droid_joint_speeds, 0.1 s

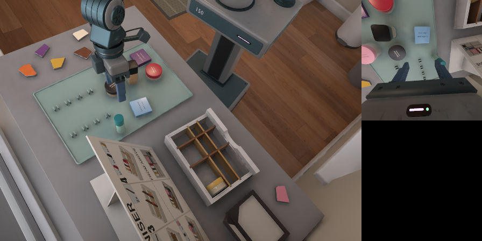R joints 28 45 32 92 -17 42 28, 646 -28 117, 13 17 -98, 36 91 21, 68. Torso joints 530. Camera 904 291 721, -44 -18 -88, -60 78 14

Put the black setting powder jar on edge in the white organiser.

[0.06, 0.35, -0.01, -0.58, 0.27, 0.83, -0.02, 0.38, 0.000]
